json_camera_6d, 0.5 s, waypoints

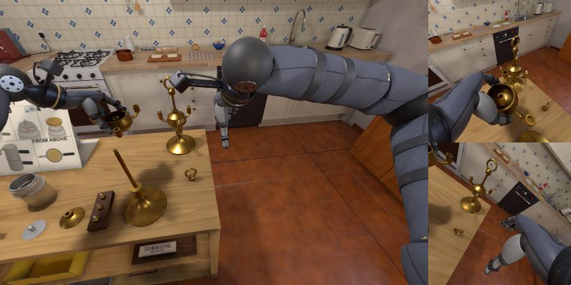R 21 -36 448, 0 74 67, -10 -67 74, 96, tips 15 -12 123, 21 106 124, 4 106 125, -13 107 122, -28 104 102. L -304 -67 516, 49 66 56, -7 68 -73, 75, tips 15 -2 125, 24 -92 126, 6 -93 125, -10 -42 56, -22 -41 51. Base. Camera 562, 0 -74 -67
{"right": {"position": [0.021, -0.036, 0.448], "rotation": [-0.995, 0.069, -0.077, -0.103, -0.668, 0.737], "gripper": 0.096, "thumb": [0.015, -0.012, 0.123], "index": [0.021, 0.106, 0.124], "middle": [0.004, 0.106, 0.125], "ring": [-0.013, 0.107, 0.122], "little": [-0.028, 0.104, 0.102]}, "left": {"position": [-0.304, -0.067, 0.516], "rotation": [0.867, -0.324, -0.379, -0.068, 0.677, -0.733], "gripper": 0.075, "thumb": [0.015, -0.002, 0.125], "index": [0.024, -0.092, 0.126], "middle": [0.006, -0.093, 0.125], "ring": [-0.010, -0.042, 0.056], "little": [-0.022, -0.041, 0.051]}, "base": [0.000, 0.000, 0.000]}

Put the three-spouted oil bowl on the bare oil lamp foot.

{"right": {"position": [0.022, -0.035, 0.447], "rotation": [-0.995, 0.069, -0.077, -0.103, -0.669, 0.736], "gripper": 0.096, "thumb": [0.015, -0.012, 0.123], "index": [0.021, 0.106, 0.124], "middle": [0.004, 0.106, 0.125], "ring": [-0.013, 0.107, 0.122], "little": [-0.028, 0.104, 0.102]}, "left": {"position": [-0.248, -0.032, 0.370], "rotation": [0.803, -0.158, -0.574, -0.367, 0.628, -0.686], "gripper": 0.061, "thumb": [0.017, -0.028, 0.124], "index": [0.023, -0.079, 0.126], "middle": [0.006, -0.079, 0.124], "ring": [-0.010, -0.042, 0.056], "little": [-0.021, -0.041, 0.052]}, "base": [0.000, 0.000, 0.000]}
